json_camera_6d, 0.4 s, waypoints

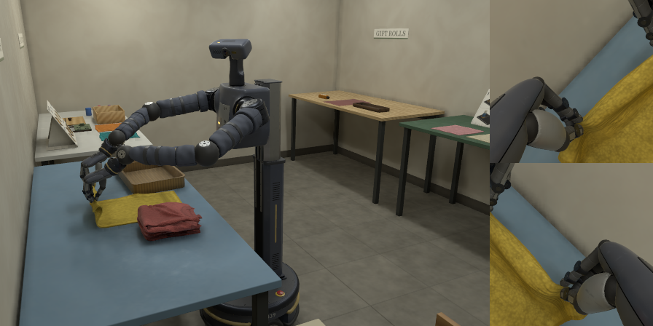R -655 86 1822, -14 98 16, -78 -1 -63, 0, tips 15 38 124, 22 51 126, 2 49 124, -13 47 121, -28 49 110. L -587 135 1663, -19 95 26, 97 15 17, 0, tips 16 -38 124, 22 -52 126, 8 -49 125, -13 -47 122, -28 -49 110. Base. Camera 724, -1 -96 -30
{"right": {"position": [-0.655, 0.086, 1.822], "rotation": [0.615, 0.208, -0.760, -0.776, -0.006, -0.630], "gripper": 0.000, "thumb": [0.015, 0.038, 0.124], "index": [0.022, 0.051, 0.126], "middle": [0.002, 0.049, 0.124], "ring": [-0.013, 0.047, 0.121], "little": [-0.028, 0.049, 0.110]}, "left": {"position": [-0.587, 0.135, 1.663], "rotation": [-0.120, -0.284, 0.951, 0.975, 0.147, 0.167], "gripper": 0.000, "thumb": [0.016, -0.038, 0.124], "index": [0.022, -0.052, 0.126], "middle": [0.008, -0.049, 0.125], "ring": [-0.013, -0.047, 0.122], "little": [-0.028, -0.049, 0.110]}, "base": [0.000, 0.000, 0.000]}

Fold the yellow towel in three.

{"right": {"position": [-0.607, 0.066, 1.836], "rotation": [0.608, 0.212, -0.766, -0.781, -0.015, -0.624], "gripper": 0.000, "thumb": [0.021, 0.076, 0.104], "index": [0.018, 0.026, 0.113], "middle": [0.005, 0.041, 0.120], "ring": [-0.013, 0.048, 0.122], "little": [-0.028, 0.050, 0.110]}, "left": {"position": [-0.539, 0.116, 1.678], "rotation": [-0.121, -0.271, 0.955, 0.975, 0.149, 0.166], "gripper": 0.000, "thumb": [0.020, -0.076, 0.103], "index": [0.019, -0.027, 0.114], "middle": [0.005, -0.040, 0.119], "ring": [-0.013, -0.048, 0.122], "little": [-0.028, -0.049, 0.110]}, "base": [0.000, 0.000, 0.000]}
